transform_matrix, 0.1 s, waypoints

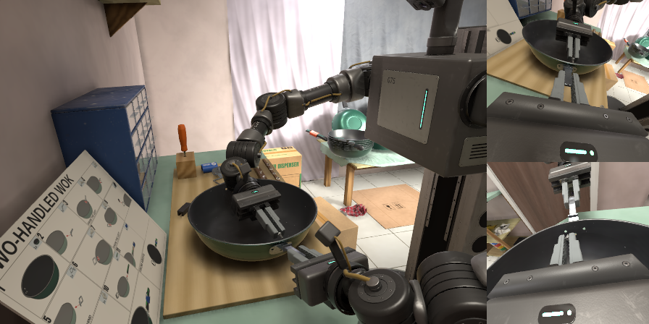R 546 192 91, -29 91 -29, 95 30 0, 7. L 534 302 110, 20 -94 -29, -98 -21 0, 13. Base. Camera 695 733 475, -14 -92 -36, -98 17 -5
right matrix: -0.084 0.955 -0.285 0.546 0.281 0.297 0.913 0.192 0.956 -0.003 -0.293 0.091; gripper: 0.007
left matrix: 0.065 -0.978 0.196 0.534 -0.286 -0.207 -0.936 0.302 0.956 0.004 -0.293 0.110; gripper: 0.013
base: 0.000 0.000 0.000

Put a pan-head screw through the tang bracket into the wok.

right matrix: -0.092 0.944 -0.317 0.540 0.271 0.330 0.904 0.201 0.958 -0.003 -0.286 0.089; gripper: 0.000
left matrix: 0.074 -0.978 0.193 0.534 -0.290 -0.206 -0.935 0.303 0.954 0.013 -0.299 0.110; gripper: 0.000
